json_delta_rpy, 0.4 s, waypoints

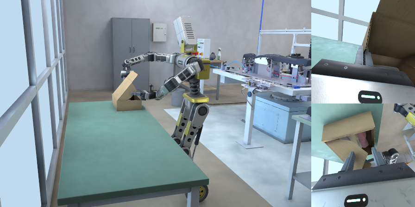R 522 -151 162, -2 64 -77, -100 -4 0, 50. L 528 118 136, 99 5 14, 5 -100 0, 3. Base. Camera 805 2171 580, -21 -95 -25, -98 22 2

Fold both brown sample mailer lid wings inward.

{"right": {"position": {"x": -4.9, "y": 0.3, "z": -8.5}, "rotation": {"roll": 0.0, "pitch": 0.0, "yaw": 0.1}}, "left": {"position": {"x": -3.2, "y": 0.2, "z": -6.1}, "rotation": {"roll": -0.1, "pitch": 0.5, "yaw": -0.1}, "grip": 0.04}, "base": {"forward": -0.3, "left": 0.0, "turn_left": 0.0}}
